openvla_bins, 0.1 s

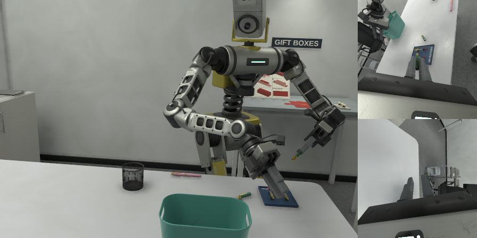R 267 189 823, 38 75 -55, 15 -63 -76, 21. L 449 114 1151, -75 57 -33, -4 46 89, 10. Base. Camera 528, 3 -97 -25

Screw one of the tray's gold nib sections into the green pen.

140 130 146 127 106 137 49 128 128 127 128 129 127 0 128 128 128
